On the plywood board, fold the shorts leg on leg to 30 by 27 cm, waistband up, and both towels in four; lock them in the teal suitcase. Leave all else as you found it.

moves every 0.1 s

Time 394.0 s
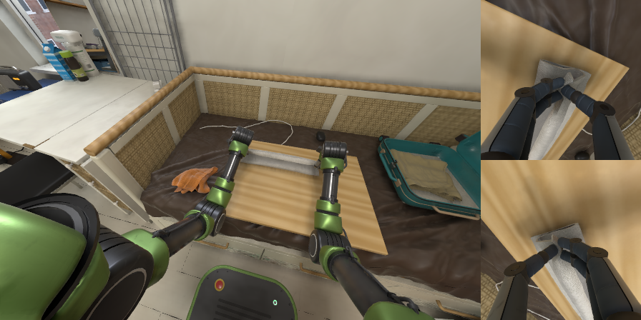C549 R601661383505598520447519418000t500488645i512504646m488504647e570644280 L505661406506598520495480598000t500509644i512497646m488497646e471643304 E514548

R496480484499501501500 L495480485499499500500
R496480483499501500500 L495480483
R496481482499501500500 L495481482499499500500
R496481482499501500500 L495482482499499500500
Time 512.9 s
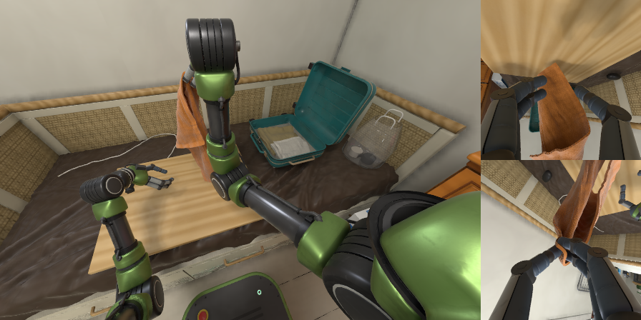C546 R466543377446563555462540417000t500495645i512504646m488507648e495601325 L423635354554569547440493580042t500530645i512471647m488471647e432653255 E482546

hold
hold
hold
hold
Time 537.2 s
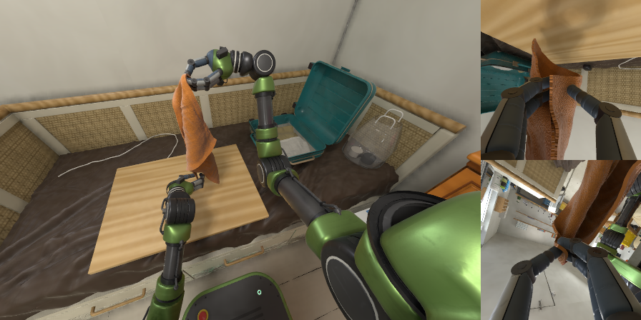C546 R464542369424519438562551440000t500496645i512504646m488507647e531608340 L454638357524547585404500527017t500517645i512484647m488484647e448659234 E482546

Lt500495500i500505500
L501500497t500495500i500505500m500506500
Lt500495500i500505500m500506500
Lt500495500i500505500m500506500
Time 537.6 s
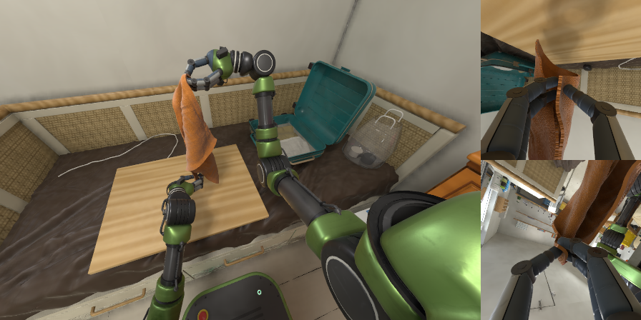C546 R464542369424519438562551440000t500496645i512504646m488507647e531608340 L454638356524547585404500527005t500512645i512489647m488490647e448660233 E482546

Lt500495500i500505500m500506500
Lt500495500i500505500m500506500
Lt500494499i500506499m500507499
Lt500498499i500507499m500508498
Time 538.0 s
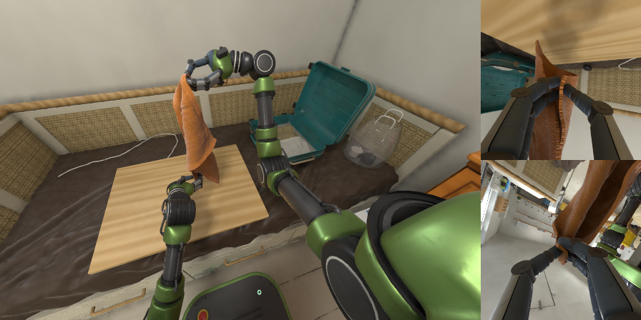C546 R464542369424519438562551440000t500496645i512504646m488507647e531608340 L454638356524547585404500527001t500511647i512492648m488492649e448660233 E482546

Li500508499m500505498
Lt500495498i500503499m500506498
Lt500483493i500510495m500513494
Lt500473486i500518490m500521489
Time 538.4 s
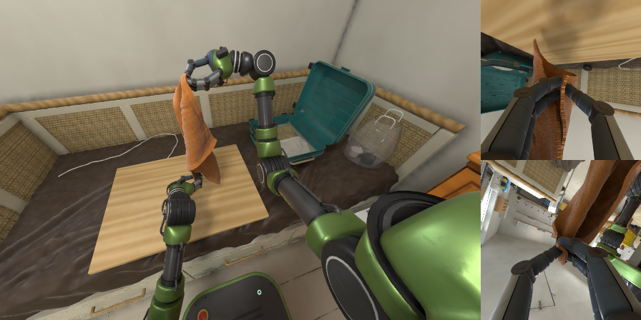C546 R464542369424519438562551440000t500496645i512504646m488507647e531608340 L454638356524547585404500527001t500511647i512494648m488494648e448660233 E482546

Lt500467480i500524486m500527485
hold
Li500522487
hold
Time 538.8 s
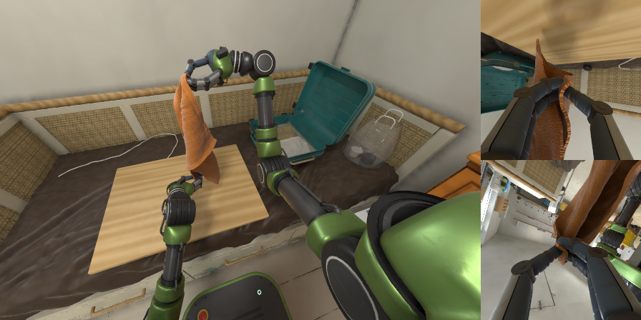C546 R464542369424519438562551440000t500496645i512504646m488507647e531608340 L454638356524547585404500527000t500508646i512496647m488494648e448660233 E482546

hold
hold
hold
hold
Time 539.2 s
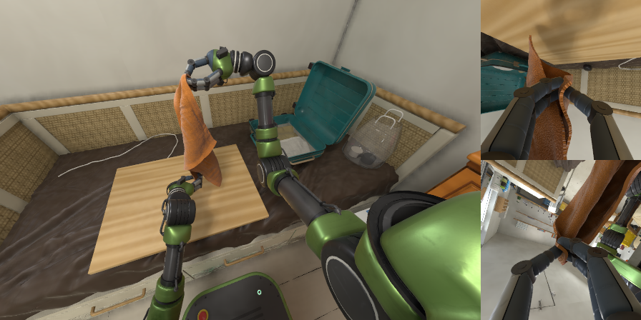C546 R464542369424519438562551440000t500496645i512504646m488507647e531608340 L454638356524547585404500527000t500508646i512496646m488494648e448660233 E482546

hold
hold
hold
hold
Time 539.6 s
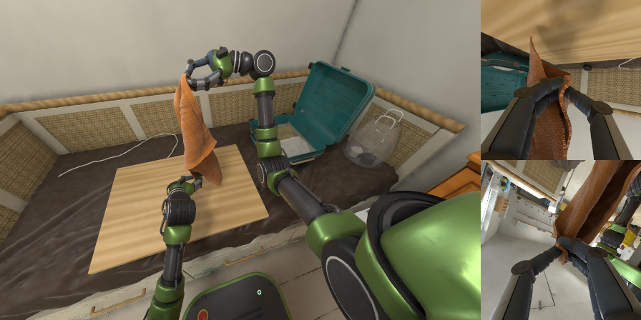C546 R464542369424519438562551440000t500496645i512504646m488507647e531608340 L454638356524547585404500527000t500508646i512496646m488494648e448660233 E482546

hold
hold
hold
hold
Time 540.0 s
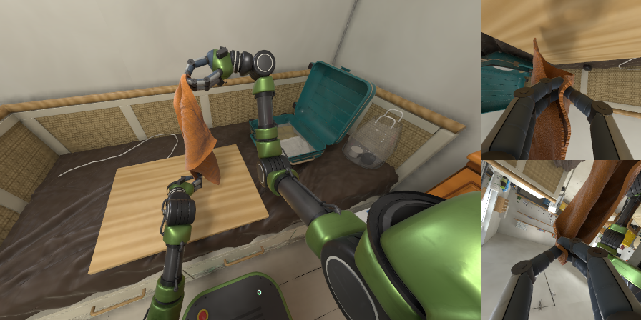C546 R464542369424519438562551440000t500496645i512504646m488507647e531608340 L454638356524547585404500527000t500508646i512496646m488494648e448660233 E482546

R504498500499503498500 L495495498499500502500
R509497501499506496500 L490492497498500503500
R514496502498509495500 L484488496497500504500
R516496502498510494500 L482486496496500505500
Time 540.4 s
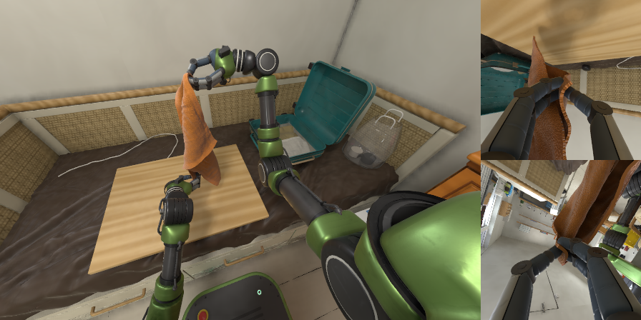C546 R466542370421521442560548436000t500496645i512504646m488507647e532608341 L452637356523549584404498527000t500508646i512496646m488494648e448659234 E482546

R516497503498511494500 L480485496496500506500
R517498503497512493500 L480484496495500506500
R518500504497513493500 L479484496495500506500
R518500503497514493500 L479483496495500506500
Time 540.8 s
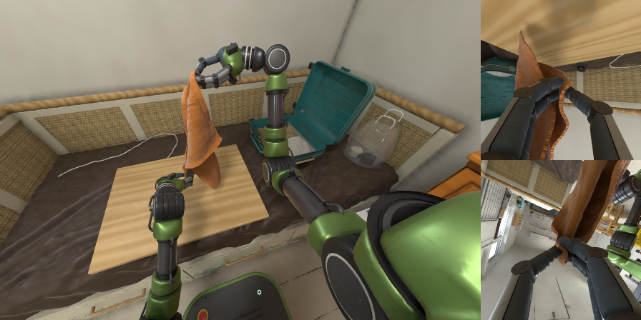C546 R472541371416526452554542427000t500496645i512504646m488507647e536608341 L445632354520555581404494528000t500508646i512496646m488494648e447659239 E482546

R518502503497515493500 L478482495494500507500
R518503503497515492500 L478481495494500508500
R518504502497516492500 L478481495494501508500
R518505502497516491500 L478481495494501508500
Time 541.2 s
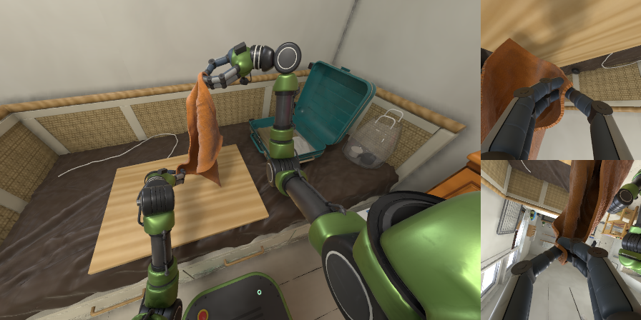C546 R477543373412530464546536419000t500496644i512504646m488507647e540609341 L439627353516561578405489528000t500508646i512496646m488494648e446657246 E482546

R518507502496517491500 L478481495494501508500
R517509502496517491500 L479480495493500508500
R517510502496518491500 L480480495493500508500
R516511502496518490500 L480481495493500508500
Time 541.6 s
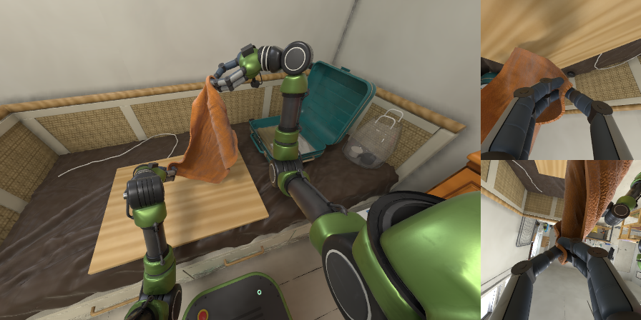C546 R483546374410539481531528409000t500496644i512504646m488507647e542610341 L431621352510568572407482530000t500508646i512496646m488494648e445655254 E482546

R516512501496518490500 L481481496493501509500
R515513500497518490500 L482482496493501509500
R514515500499517492500 L483482496494501509500
R513517500501516493500 L483483495495502510500
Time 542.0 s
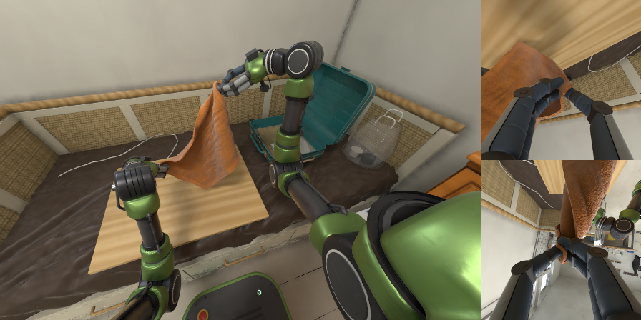C546 R488550376412548497515522404000t500496644i512504646m488507647e542611340 L425615350504574567409475533000t500508646i512496646m488494648e443652262 E482546

R513519500503515494500 L483483495496502510500
R513521499504515494500 L483483495496503510500
R513525499504515494500 L484483495496503510500
R512527499504514494500 L485483495496503510500
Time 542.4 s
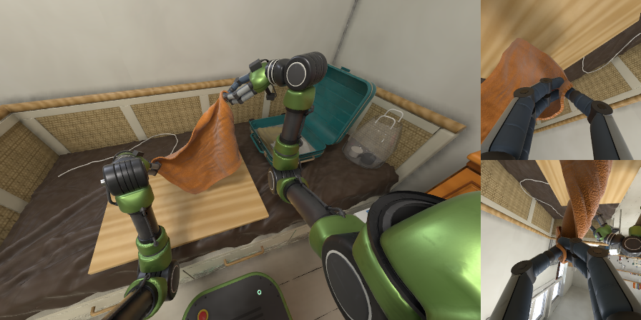C546 R492556376416552512502524403000t500496644i512504646m488507647e541617337 L420611349499577564412468537000t500508646i512496646m488494648e441649268 E482546

R511530499503514495500 L486484496496503510500
R511532499503513495500 L487483496497503509500
R510533498503513495500 L488484496497503509500t500471482
R509534498503513495500 L489484496497503509500
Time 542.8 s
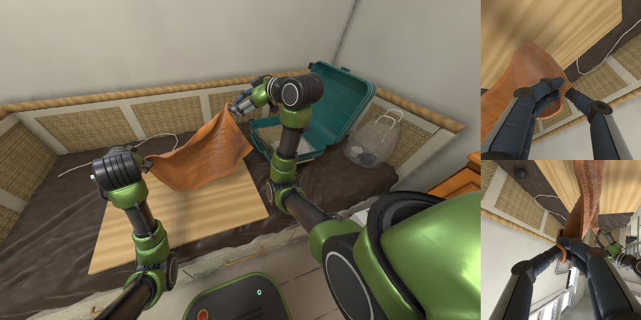C546 R496568377422557528487529405000t500496644i512504646m488507647e539626330 L415605348492580560418460542000t500508645i512496646m488494648e439646272 E482546

R508535498503513495500 L490485496497502508500
R507535498503512495500 L491485496497502508500
R506535497503512495500 L493486497497502508500
R505535497503511496500 L494486497497502508500
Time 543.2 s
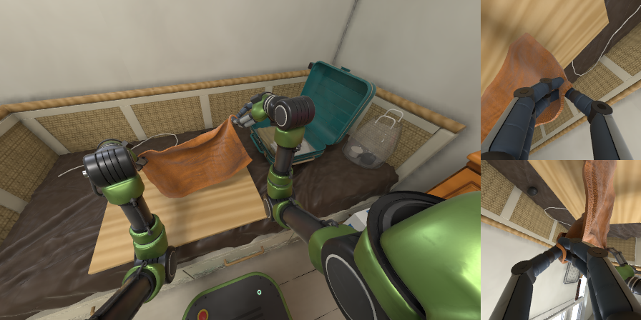C546 R499579377430559540476533409000t500496644i512504646m488507647e537636320 L412601347486581557423455545000t500508645i512496646m488494648e438644276 E482546

R504534497503511496500 L495487498497502507500
R503533497503510496500 L496488498498502506500
R502531497503509496500 L497489498498502506500
R501528497502508497500 L498490498498502505500
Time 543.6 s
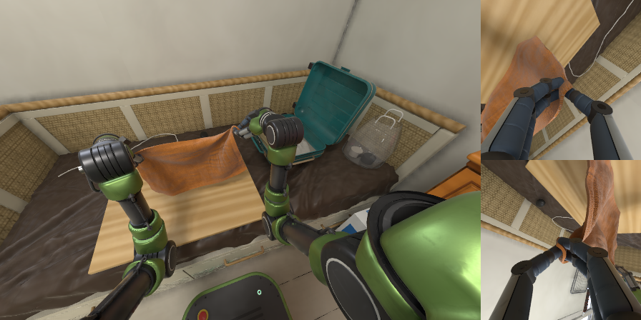C546 R500589376437561548468536413000t500496644i512504646m488507647e536645308 L411597346482581556427451548000t500508645i512496646m488494648e438641279 E482546

R500519497502506498500 L499493498
L500495499499501502500
hold
hold
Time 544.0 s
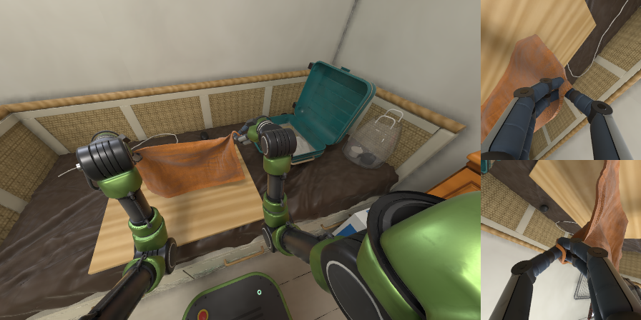C546 R500595376441561553463539415000t500496644i512504646m488507647e536648302 L410595346480581554430449550000t500508645i512496646m488494648e438640281 E482546

hold
hold
hold
hold
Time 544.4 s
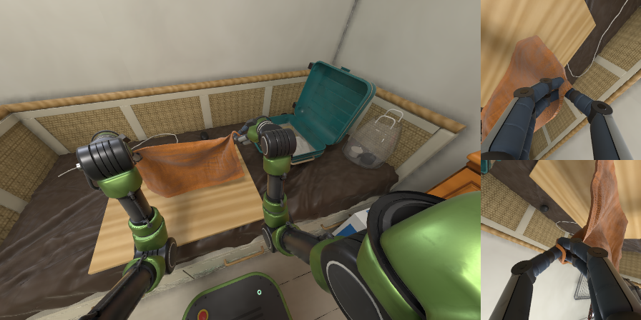C546 R500595376441561554463539416000t500496644i512504646m488507647e536648302 L410595346479581554430449550000t500508645i512496646m488494648e438640281 E482546

hold
hold
hold
hold
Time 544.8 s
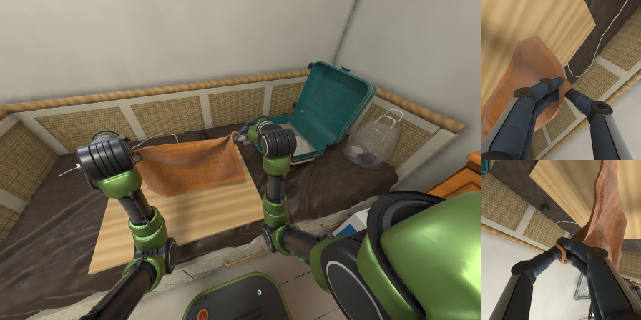C546 R500595376441561553463539416000t500496644i512504646m488507647e536648302 L410595346479581554430449550000t500508645i512496646m488494648e438640281 E482546

hold
hold
hold
hold
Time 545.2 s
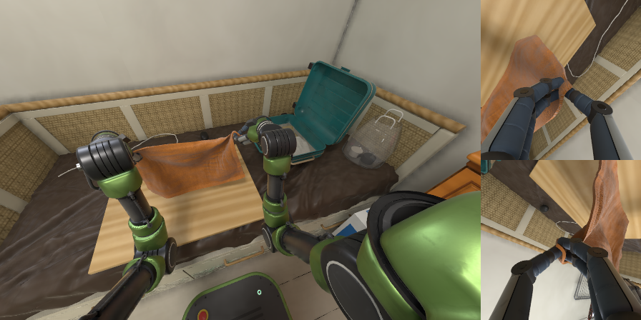C546 R500595376441561554463539416000t500496644i512504646m488507647e536648302 L410595346479581554430449550000t500508645i512496646m488494648e438640281 E482546

hold
hold
hold
hold
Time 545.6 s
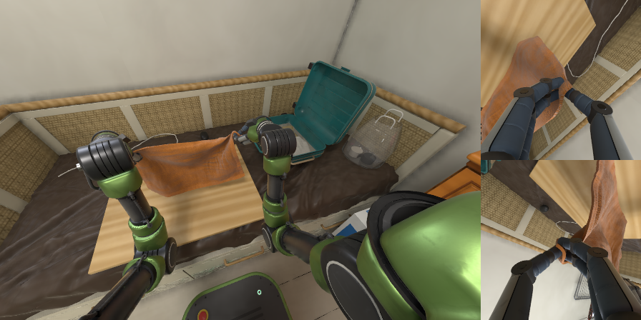C546 R500595376441561554463539416000t500496644i512504646m488507647e536648302 L410595346479581554430449550000t500508645i512496646m488494648e438640281 E482546

hold
hold
hold
hold
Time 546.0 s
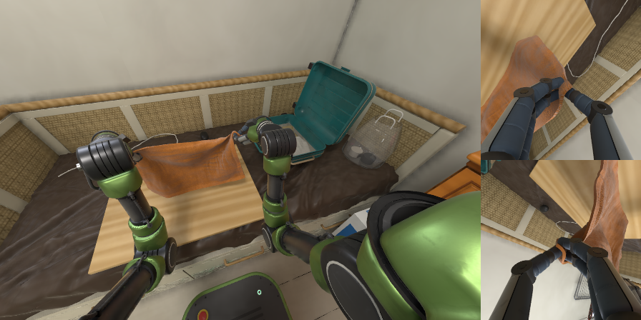C546 R500595376441561553463539416000t500496644i512504646m488507647e536648302 L410595346479581554430449550000t500508645i512496646m488494648e438640281 E482546

hold
hold
hold
hold
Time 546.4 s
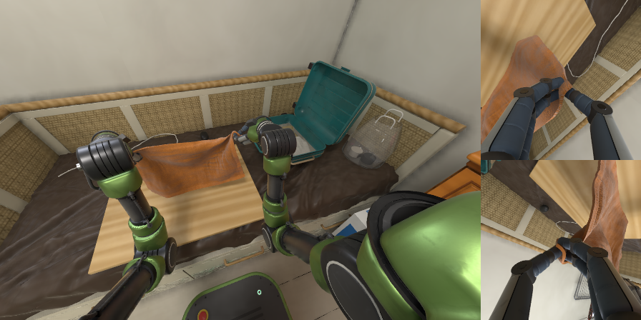C546 R500595376441561553463539416000t500496644i512504646m488507647e536648302 L410595346479581554430449550000t500508645i512496646m488494648e438640281 E482546

hold
hold
R496498506 L496498506
R492497513500499500500 L491497513
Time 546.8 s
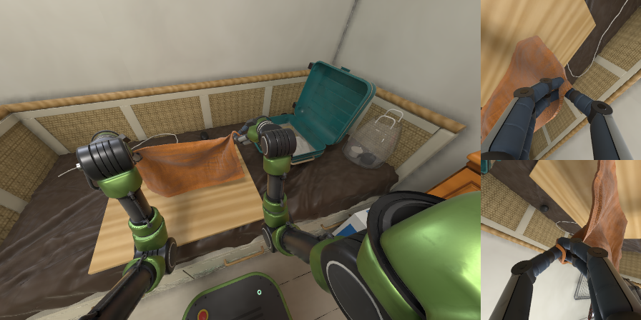C546 R500595376441561553463539416000t500496644i512504646m488507647e536648302 L410595346479581554430449550000t500508645i512496646m488494648e438640281 E482546

R488496520 L487496519500500501500
R486496523 L485496522
R485496524 L485496523
R485496524500499501500 L485496524501501501500
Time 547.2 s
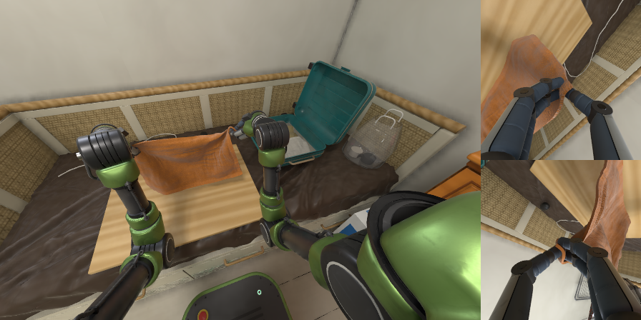C546 R496594383441561553464539415000t500496644i512504646m488507647e534645306 L406594353479581554431449550000t500508645i512496646m488494648e435638284 E482546

R484497525 L484497525
R484497526501499501500 L483497526
R483498526501499500500 L483498526
R483498526501499500500 L482499526500500501500
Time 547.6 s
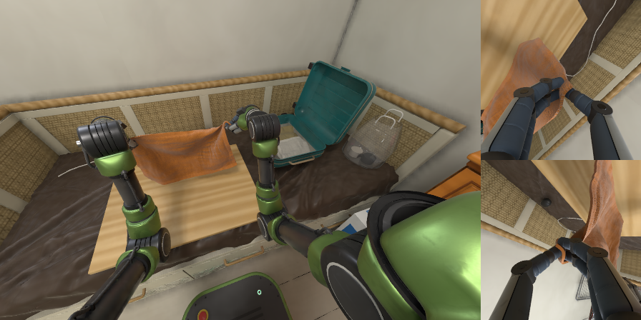C546 R490594392440561552465538415000t500496644i512504646m488507647e532642310 L400593362479581554431448551000t500508645i512496646m488494648e432635286 E482546

R483498527 L482499526
R483499527 L482499527
R482500528501499501500 L481500528501501501500
R481503529 L480502529501501502500
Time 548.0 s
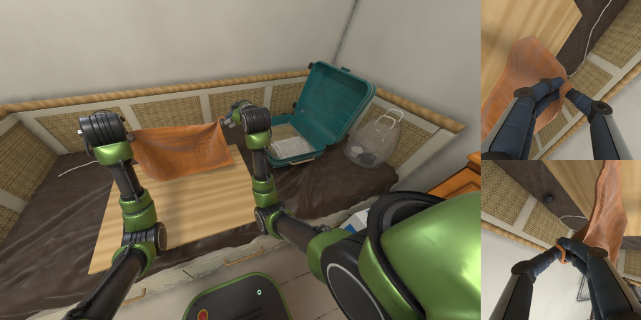C546 R485593401439560552466539414000t500496644i512504646m488507647e529639313 L395593371478581554432448551000t500508645i512496646m488494648e430631289 E482546

R480505531500498500500 L479505530
R480507532 L479507531
R481510531 L480510530
R482512528501499500500 L480512527501501501500
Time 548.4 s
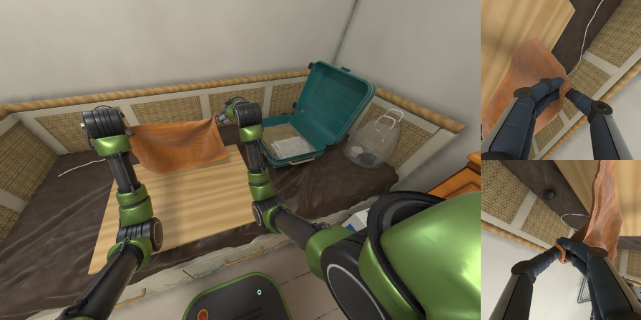C546 R478596411438561550468538414000t500496644i512504646m488507647e527635317 L388596381478581554433447551000t500508645i512496646m488494648e427628291 E482546

R485514522 L483513522501501502500
R488514516501498501500 L486514515
R492516508500498500500 L491516507500500501500
R496518501499498500500 L494519500499500500500
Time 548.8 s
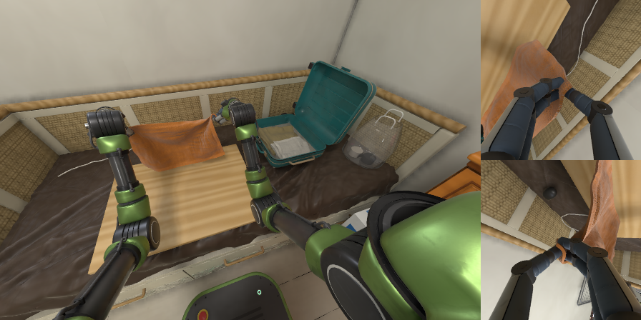C546 R474600417437560550469539413000t500496644i512504646m488507647e527635318 L383600386477580555434446552000t500508645i512496646m488494648e425628291 E482546

R498521495499498500500 L497522495499500499500
R500524492499498500500 L498524491499500499500
R501527489498498500500 L499527489499500498500
R502528487498498500500 L500527487498500498500
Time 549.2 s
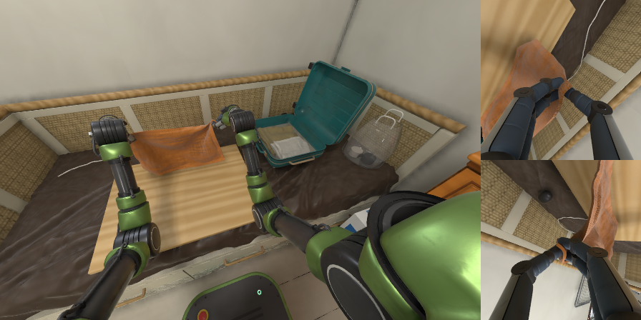C546 R473607416436561547471538412000t500496644i512504646m488507647e528638314 L382607385478581554433447552000t500508645i512496646m488494648e425632287 E482546

R503528485498497500500 L502528485
R504527484 L503527484498500499500
R505527482498497500500 L504527481498500498500
R505526479497496500500 L505526479497500497500
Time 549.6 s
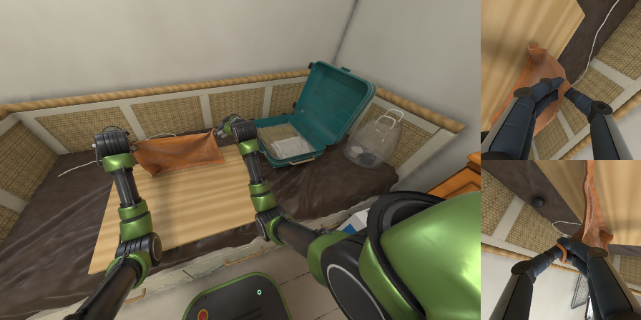C546 R474618410435562544474536410000t500496644i512504646m488507647e531643308 L382617380479583552432449554000t500508645i512496646m488494648e427638281 E482546

R507524475497496500500 L506525475497500497500
R508524471496496500500 L508523471496500497500
R509523467497496499500 L509523467496500497500
R510522465497496499500 L510522465496500497500
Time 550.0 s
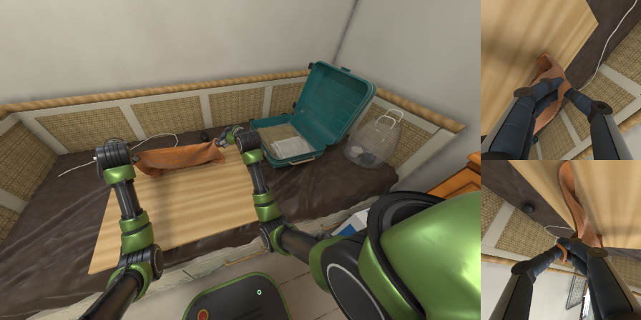C546 R476626402433564539478532408000t500496644i512504646m488507647e535648300 L385625372482585549431454555000t500508645i512496646m488494648e428643274 E482546

R511521464497496499500 L510521464497500497500
R512520464496496500500 L511520464497500497500
R512519465496496500500 L511518464497500497500
R511517466496496499500 L511517465497500497500
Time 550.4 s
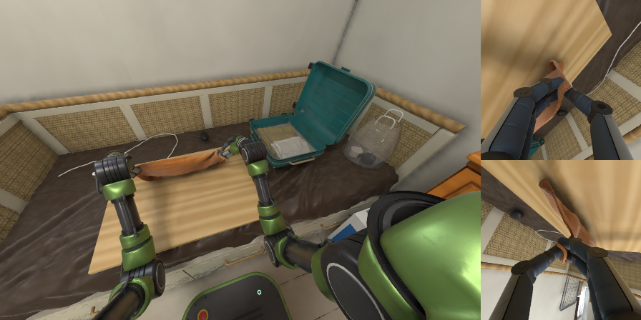C546 R480632391432565534482529406000t500496644i512504646m488507647e539653291 L388632360485587546429458557000t500508645i512496646m488494648e431649265 E482546

R511516466497496498500 L511516466497500497500
R511515466497496498500 L511515466496500497500
R512514466497497499500 L511514466496500497500
R512513466496497499500 L511513466497500497500
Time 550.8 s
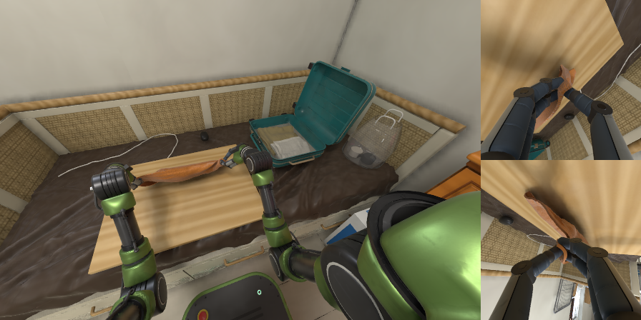C546 R483638380432568529486526405000t500496644i512504646m488507647e542656282 L392637349488589543428462558000t500508645i512496646m488494648e434653257 E482546

R511512466496497499500 L511512466497500497500
R511511467497497498500 L511511467497500497500
R510510468497497498500 L511510468497500497500
R510510469497497498500 L510510469
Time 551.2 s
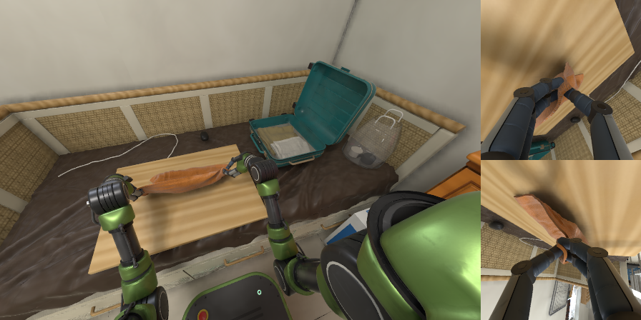C546 R487642370432570524489523403000t500496644i512504646m488506647e546659274 L395641339491591541427466559000t500508645i512496646m488494648e436656248 E482546

R510509470497497499500 L510509470498500498500
R509508473497497499500 L509508472498500498500
R507505480 L507505480
hold
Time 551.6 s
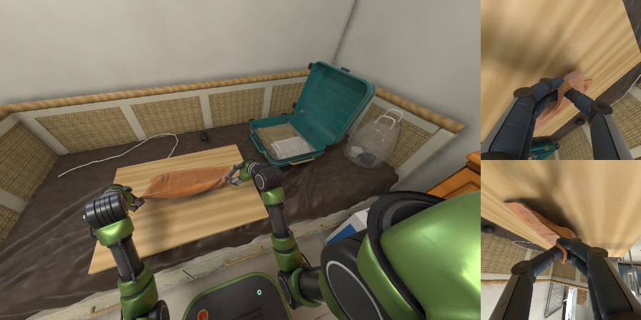C546 R490645361433571520492520402000t500496644i512504646m488506647e548660267 L398644330493592539426469560000t500508645i512496646m488494648e439658241 E482546

hold
hold
hold
hold
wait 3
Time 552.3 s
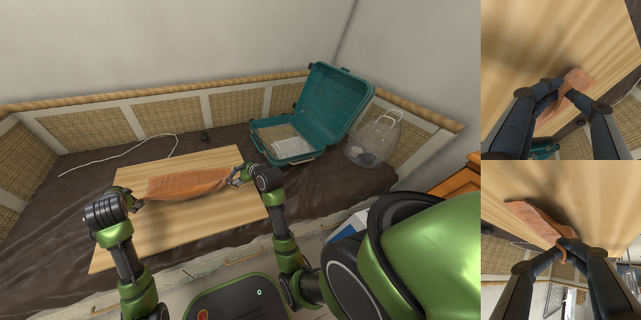C546 R490645360433571519493520402000t500496644i512504646m488506647e549660266 L399645329493592538426469560000t500508645i512496646m488494648e439658240 E482546

R499499503 L498497505499501500500
R498498506501501500500 L497495510
R497498510 L495494516499502500500
R497498512502501501500 L495494520499502500500
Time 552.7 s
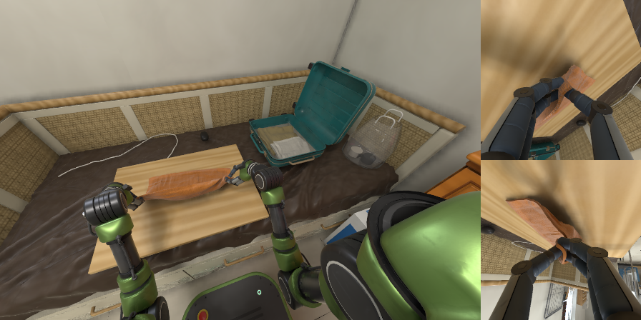C546 R489644362433571520492521402000t500496644i512504646m488506647e548660267 L397643333494592537427470561000t500508645i512496646m488494648e438658243 E482546

R497498514 L494494523499503500500
R497499515502501501500 L494495525499503500500
R496499517502502501500 L493496526499503500500
R496499518502502501500 L492498527499503500500
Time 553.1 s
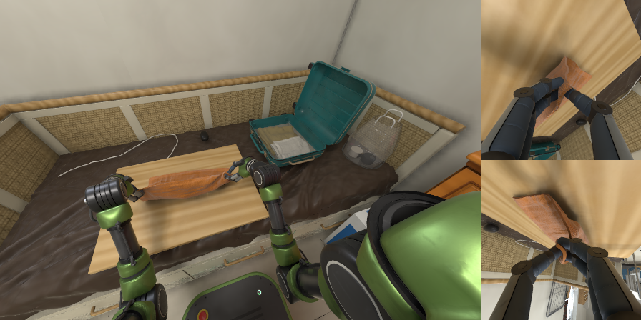C546 R488644367432570523491522403000t500496644i512504646m488506647e547659270 L395642341495593536429471564000t500508645i512496646m488494648e435655251 E482546

R496501518502503501500 L492500529499503500500
R496503519503503501500 L492503531498504500500
R496507519503503501500 L492507532498504500500
R496509519503503502500 L492509532499505500500
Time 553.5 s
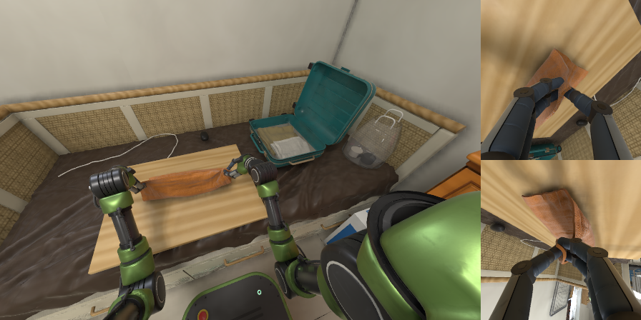C546 R487646374432569526488525404000t500496644i512504646m488506647e546659273 L393644351497594534431473567000t500508645i512496646m488494648e432652258 E482546

R496511519503503502500 L492512530499505500500
R496512517503503502500 L493514527499504500500m500526485
R497513516503503501500 L494515525499504501500
R497514514503503501500 L494517523499503501500
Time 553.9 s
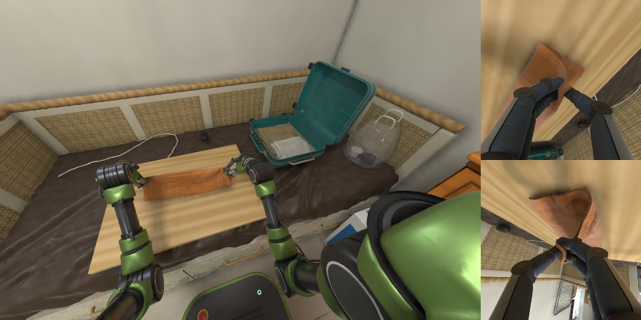C546 R485650379432566530484527405000t500496644i512504646m488507647e546659274 L390648360498594533435474571000t500508645i512496646m488494648e430650263 E482546

R498515513503503501500 L495518521499503501500
R498515511503503501500 L495520519499503501500
R498515510 L496520516
R498514508502502501500 L497520514499502501500
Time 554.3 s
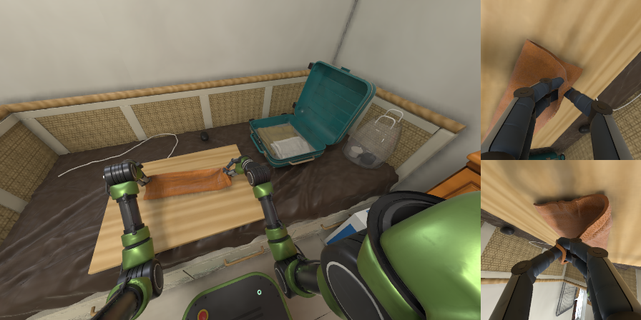C546 R485654383432565534481529406000t500496644i512504646m488507647e546659273 L389654365498595532437474573000t500508645i512496646m488494648e429648265 E482546

R499514507502502501500 L498519511499502501500
R499513505 L498517509
L498511506
R500504502 L499506503
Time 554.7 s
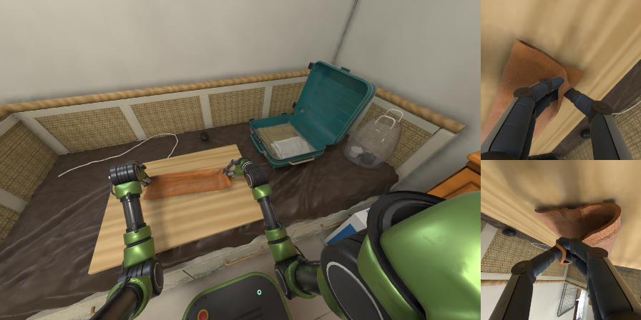C546 R484659385432564536480531407000t500496644i512504646m488507647e546659273 L388660369498595531439475575000t500508645i512496646m488494648e429648266 E482546

R500501500
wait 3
Rt500522486i500481489m500479488 Lt500475485i500517490m500523487
Rt500506495i500496496m500493495 Lt500490493i500503496m500507494
Rt500487501i500513500m500510499 Lt500509499i500487500m500490498
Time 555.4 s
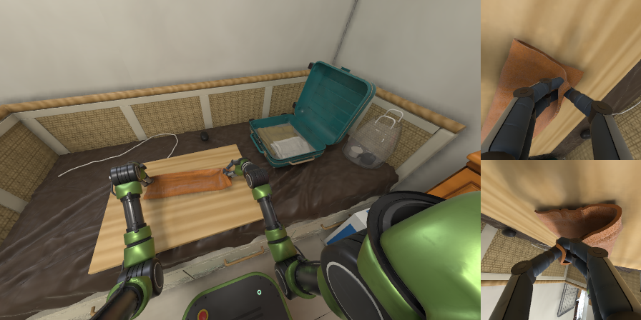C546 R484659385432564536480531407000t500496644i512504646m488507647e546659273 L388661369498595531438474575000t500508645i512495646m488494648e429648266 E482546

Rt500480502i500516501m500516500 Lt500516501i500482501m500484499
Rt500478502i500520501m500518500 Lt500519501i500481501m500482499
Rt500487501i500513501m500512500 Lt500512501i500488501m500488500
Rt500496500i500506500m500504500 Lt500504500i500496500m500495500
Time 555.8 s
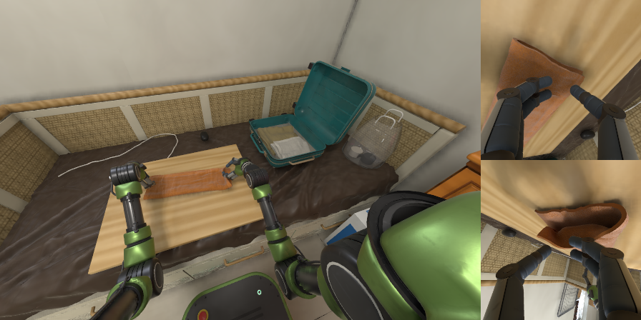C546 R484659385432564536480531407031t500475645i512522647m488523646e546659273 L388661369498595531438475575030t500525645i512477647m488477646e429648266 E482546

Ri500501500
R500499500i500499500 Lm500501500
R501499501t500501500 L500499500m500501500
R501499502 L500499501
R502499503 L499499501
